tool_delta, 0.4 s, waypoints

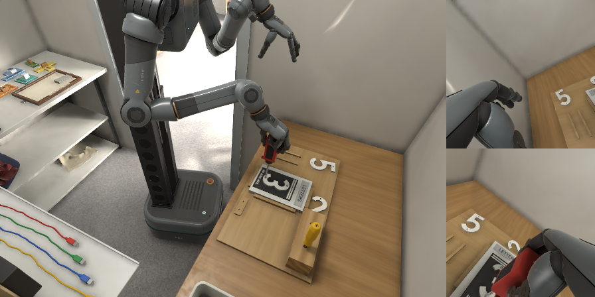R 179 657 673, -2 100 4, 89 3 -45, 36, tips 16 20 123, 26 72 124, 6 72 124, -14 43 56. L 200 451 920, 0 100 0, -99 0 12, 96, tips 17 13 122, 29 -106 123, 6 -107 125, -18 -107 121. Base. Camera 875, 1 71 71, 100 -1 0

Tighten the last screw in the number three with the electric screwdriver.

R499499509501500500485t504531491i499485496m500485495r500499501 L501498501500500500500 B500500500
